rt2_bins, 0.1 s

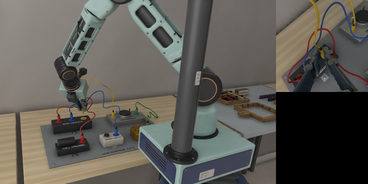R 494 250 107, 54 -33 -77, -52 -85 0, 11. Base. Camera -506 491 524, 84 -44 -31, -44 -89 6

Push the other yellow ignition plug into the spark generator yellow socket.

0 128 128 126 128 127 128 255 128 128 128
